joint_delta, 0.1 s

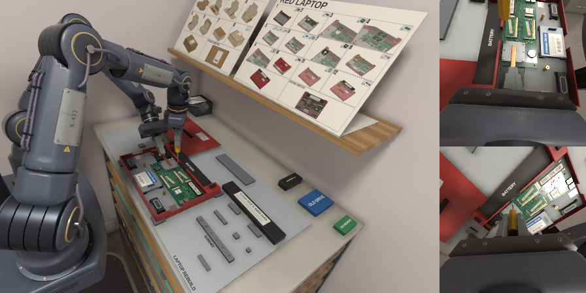R joints -58 50 -42 81 14 67 54, 474 22 143, 0 0 -100, -58 -81 0, 16. L joints 11 37 2 106 34 47 -125, 449 113 49, 0 -71 -70, -100 -1 0, 0. Torso joints 457. Base. Camera 134 -632 620, 53 64 -55, 81 -58 10

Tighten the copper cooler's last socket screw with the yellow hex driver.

R545476581497433493242484 L499503499500499496500500 B500500500
